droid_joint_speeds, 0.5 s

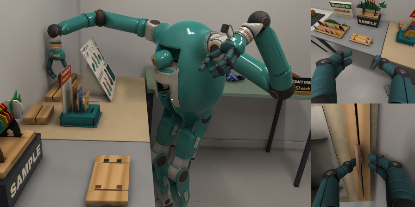R joints 92 72 -91 72 -76 77 -128, 538 -412 90, -1 -1 -100, 82 -57 0, 25, tips 0 -22 146, 12 19 147, -12 19 147. L joints 1 69 60 124 -91 94 -87, 357 466 319, 75 -15 -64, -27 -96 -8, 53, tips 0 36 145, 12 -34 147, -12 -34 146. Torso joints 478. Base. Camera 1036 1022 528, -60 -71 -37, -78 62 7

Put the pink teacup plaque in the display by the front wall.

[-0.01, 0.00, 0.00, 0.00, 0.00, -0.01, 0.00, 0.86, 0.000, 0.006, 0.001, 0.000, -0.014, 0.000, 0.000, -0.014, 0.000, 0.00, 0.00, 0.00, 0.00, 0.00, 0.00, 0.00, 0.58, 0.000, 0.000, 0.000, 0.000, 0.000, 0.000, 0.000, 0.000, 0.000, 0.000, 0.000, 0.000, 0.000]
